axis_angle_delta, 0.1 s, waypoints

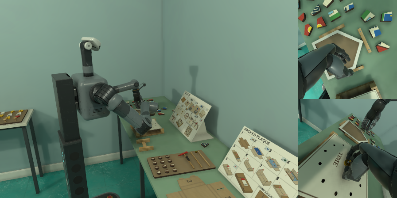R 505 98 39, -4 0 -100, 23 97 -1, 10, tips 17 28 107, 26 64 109, 6 44 75, -13 40 67. L 599 356 108, 9 -71 -70, -8 -71 70, 29, tips 17 -24 124, 26 -69 125, 6 -70 125, -15 -70 121. Base. Camera -291 -1381 830, 46 83 -32, 87 -49 -2

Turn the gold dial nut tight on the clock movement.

right position: 0.0 0.0 0.0; rotation: 0.03 0.05 -1.00 8.2; gripper: 1.0; index: 0.0 -0.3 0.0; middle: 0.0 0.0 0.0; ring: 0.0 0.0 0.0
left position: 0.0 0.0 0.0; rotation: 0.71 0.53 -0.46 0.3; gripper: 2.9; thumb: 0.0 0.0 0.0; index: 0.0 -0.1 0.0; middle: 0.0 -0.1 0.1; ring: 0.0 0.0 0.0
base: 0.0 0.0 0.0
